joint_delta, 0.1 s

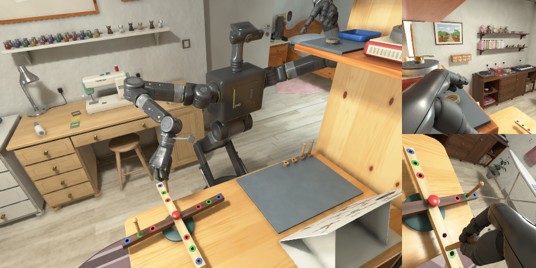R joints 62 119 -71 133 56 -69 84, 256 -543 171, -3 -3 -100, 57 -82 1, 1, tips 14 37 124, 24 49 125, 6 57 125, -10 43 56, -22 42 51. L joints 118 43 -35 100 98 -85 66, 330 113 680, 14 -74 -65, -88 21 -43, 96, tips 15 12 123, 21 -106 124, 4 -106 125, -13 -107 122, -28 -104 102. Torso joints 289. Base. Camera 968 -710 848, -75 37 -55, 48 88 -7

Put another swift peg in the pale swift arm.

R500538471493496533500499t499509497i499498499m500493497r500500500l500500500 B500500500
